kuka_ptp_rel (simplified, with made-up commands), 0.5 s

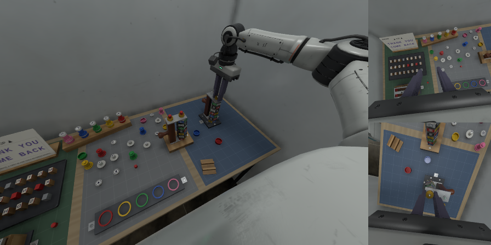R joints 98 55 -96 75 -86 91 -75, 530 -402 988, 0 0 -100, 100 8 0, 24. L joints 126 73 -98 121 -83 93 48, 428 320 1135, 38 0 -93, 0 -100 0, 49. Torso joints 391. Base. Head -25 48. Camera 140 -33 1358, 61 -28 -74, -42 -91 0

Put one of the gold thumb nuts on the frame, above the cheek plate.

R: PTP_REL {A1 2.27, A2 0.10, A3 -3.06, A4 0.33, A5 1.58, A6 -0.96, A7 59.81}
R: GRIP(0.0)
L: PTP_REL {A1 0.29, A2 -0.24, A3 0.21, A4 -0.31, A5 0.34, A6 0.37, A7 -0.05}
SET_torso({t1 -3.0})
